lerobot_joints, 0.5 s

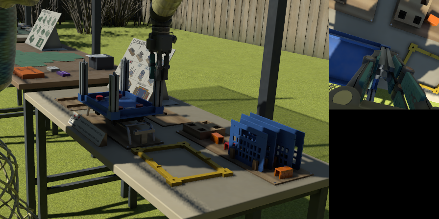R joints 104 43 66 114 -86 -73 64, 669 -141 237, 0 0 -100, 6 -100 0, 25. Torso joints 717. Base. Camera -112 -1554 562, 48 83 -27, 87 -49 5
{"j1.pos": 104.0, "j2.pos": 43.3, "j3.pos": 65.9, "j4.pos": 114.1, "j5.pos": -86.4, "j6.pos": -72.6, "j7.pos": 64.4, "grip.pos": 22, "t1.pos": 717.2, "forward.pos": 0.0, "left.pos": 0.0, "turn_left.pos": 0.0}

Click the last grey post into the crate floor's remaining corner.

{"j1.pos": 103.5, "j2.pos": 43.1, "j3.pos": 65.6, "j4.pos": 114.1, "j5.pos": -87.1, "j6.pos": -72.0, "j7.pos": 64.7, "grip.pos": 0, "t1.pos": 717.2, "forward.pos": 0.0, "left.pos": 0.0, "turn_left.pos": 0.0}
